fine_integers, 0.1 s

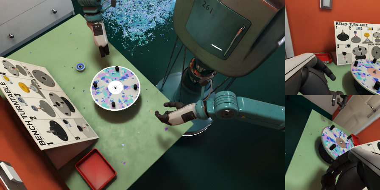R 376 -306 111, -6 -10 -99, 50 86 -11, 27, tips 15 24 124, 24 66 125, 7 65 125. L 397 61 148, 2 -71 -71, -100 -3 0, 17, tips 15 -24 124, 15 -69 125, 6 -43 74. Base. Camera 666 201 899, -31 -28 -91, -73 68 4
37641,-30630,11080,-8043,-30030,1681,2690,1466,2374,12421,2356,6595,12533,655,6533,12516,39708,6120,14837,17904,-17391,7450,1725,1459,-2408,12423,1537,-6921,12520,635,-4347,7419,0,0,0

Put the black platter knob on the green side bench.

37563,-30704,7429,-12034,-28494,1606,1201,1568,4237,11934,2212,5709,12302,618,5575,12161,39718,6087,14835,17905,-17390,7451,1719,1468,-2387,12425,1457,-6886,12566,630,-4342,7424,-17,-1,1
